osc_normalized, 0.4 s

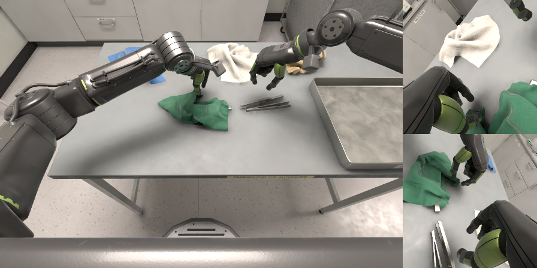R 532 -185 907, 1 1 -100, 50 87 1, 17, tips 15 24 124, 15 69 125, 6 44 74, -10 40 66, -22 39 59. L 558 -1 864, 0 0 -100, -90 43 0, 10, tips 15 -28 124, 15 -65 126, 7 -43 74, -10 -40 66, -22 -40 59. Base. Head 0 58. Camera 92 -1 1327, 53 0 -85, 0 -100 0

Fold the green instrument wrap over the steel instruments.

[0.000, 0.000, 0.000, 0.000, 0.000, 0.000, 0.65, 0.000, 0.000, 0.000, 0.000, 0.000, 0.000, 0.000, 0.000, 0.000, 0.000, 0.000, 0.000, 0.000, 0.000, 0.000, -0.003, 0.012, -0.077, 0.001, 0.002, 0.175, 0.78, 0.000, 0.000, 0.000, 0.000, 0.000, 0.000, 0.000, 0.000, 0.000, 0.000, 0.000, 0.000, 0.000, 0.000, 0.000, 0.000, 0.000, 0.000, 0.000, 0.000]
